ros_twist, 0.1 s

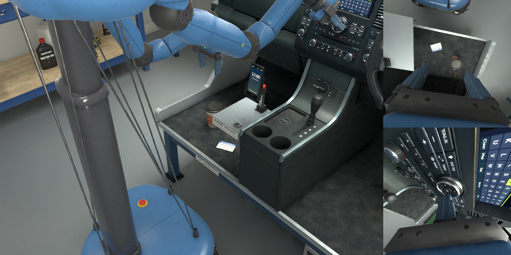R 791 -282 375, 54 -45 -71, 75 -14 65, 0. L 527 151 131, -1 0 -100, 0 100 0, 88. Base. Camera -524 -1055 1051, 48 62 -61, 77 -64 -5

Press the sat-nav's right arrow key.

right_twist: {linear: {x: 0.014, y: -0.002, z: -0.005}, angular: {x: 0.00, y: 0.00, z: 0.00}}
right_gripper: {position: 0.000}
left_twist: {linear: {x: 0.000, y: 0.000, z: 0.000}, angular: {x: 0.00, y: 0.00, z: 0.00}}
left_gripper: {position: 0.088}
cmd_vel: {linear: {x: 0.000, y: 0.000}, angular: {z: 0.00}}
